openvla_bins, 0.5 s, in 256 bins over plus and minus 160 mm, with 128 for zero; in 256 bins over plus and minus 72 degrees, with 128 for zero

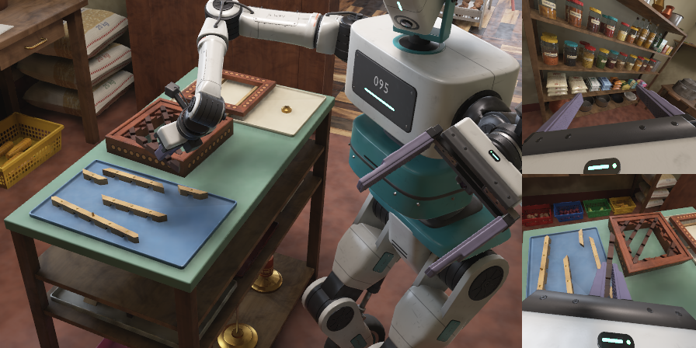R -231 -51 1577, -46 31 83, 75 -36 55, 13. L 178 64 843, -82 51 -25, -57 -76 32, 128. Base. Camera 967, 1 -82 -57

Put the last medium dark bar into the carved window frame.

145 77 204 128 147 142 0 128 128 128 128 128 128 255 128 128 128
